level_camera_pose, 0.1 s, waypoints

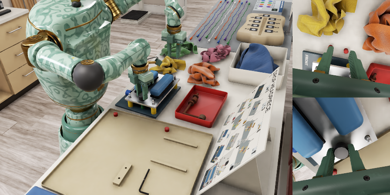R -55 656 961, 0 100 0, 65 0 -76, 30. L 101 608 1232, -1 100 2, 87 1 -49, 34. Base. Camera 737, -3 57 82, 100 6 0
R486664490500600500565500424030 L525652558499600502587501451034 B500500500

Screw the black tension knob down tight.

R486664490500600500498500400000 L525652558500600502587501451034
